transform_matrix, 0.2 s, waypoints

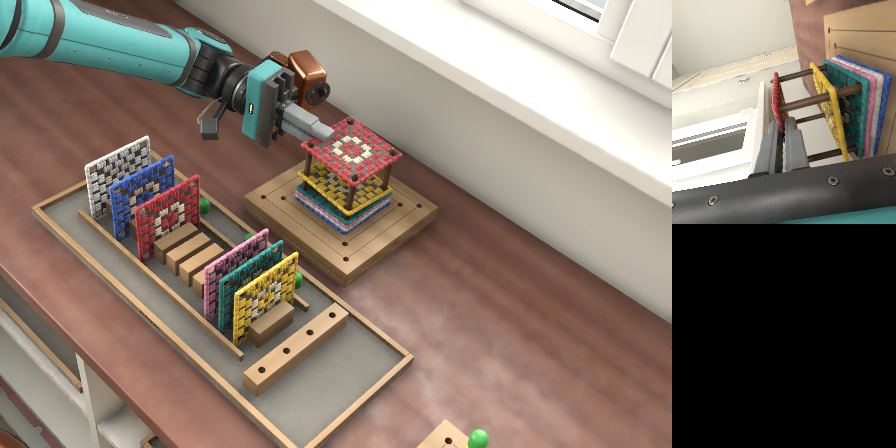R 702 -245 927, -1 -100 -8, 2 8 -100, 5. Camera -34 -667 1593, 64 33 -70, 55 -83 11
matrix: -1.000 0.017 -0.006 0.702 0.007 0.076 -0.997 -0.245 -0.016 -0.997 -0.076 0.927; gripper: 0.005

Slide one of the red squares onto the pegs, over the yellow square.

matrix: -1.000 0.011 0.002 0.702 -0.002 0.088 -0.996 -0.243 -0.011 -0.996 -0.088 0.895; gripper: 0.000
